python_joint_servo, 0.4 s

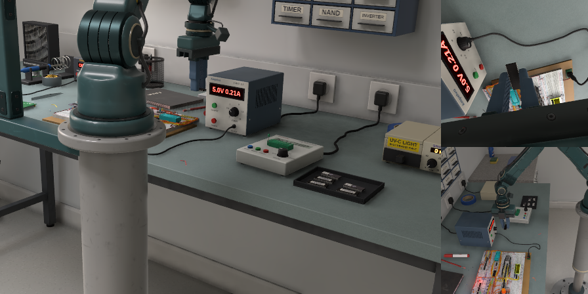R joints -19 37 102 0 40 -69, 445 155 135, 0 0 -100, -100 2 0, 15. Camera -664 -669 426, 79 53 -31, 57 -82 4
arm.servo_j([-0.337, 0.653, 1.786, 0.002, 0.701, -1.212])
arm.gripper.move(0.015)

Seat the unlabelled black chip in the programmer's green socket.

arm.servo_j([-0.145, 0.575, 1.920, 0.002, 0.650, -1.366])
arm.gripper.move(0.009)
